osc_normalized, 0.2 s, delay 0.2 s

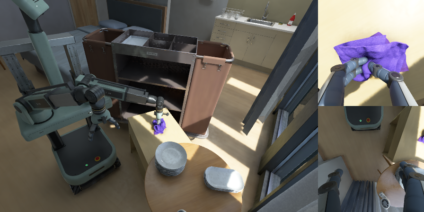R 547 65 938, 0 0 -100, 0 100 0, 126, tips 0 -75 146, 12 74 147, -12 74 147. L 425 562 584, 1 0 -100, 71 -71 0, 1, tips 0 0 143, 12 -15 145, -12 -22 145. Camera 1126 -103 1594, -56 52 -64, 65 76 6

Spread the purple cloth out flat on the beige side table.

[0.000, 0.000, 0.000, 0.000, 0.000, 0.000, -1.00, 0.000, 0.000, 0.000, 0.000, 0.000, 0.000, 0.000, 0.000, 0.000, 0.067, -0.156, -0.004, 0.000, 0.000, 0.000, 1.00, 0.000, 0.000, 0.000, 0.000, 0.000, 0.000, 0.000, 0.000, 0.000]
